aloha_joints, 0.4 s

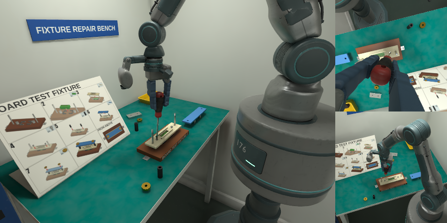R joints 29 25 121 2 35 50, 428 -217 201, 1 2 -100, 99 15 1, 30. Torso joints 258. Base. Camera 589 408 483, -29 -85 -43, -95 32 0
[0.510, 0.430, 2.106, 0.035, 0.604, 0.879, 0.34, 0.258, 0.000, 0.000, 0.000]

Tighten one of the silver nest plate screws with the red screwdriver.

[0.515, 0.432, 2.115, 0.014, 0.587, 1.800, 0.24, 0.257, 0.000, 0.000, 0.000]
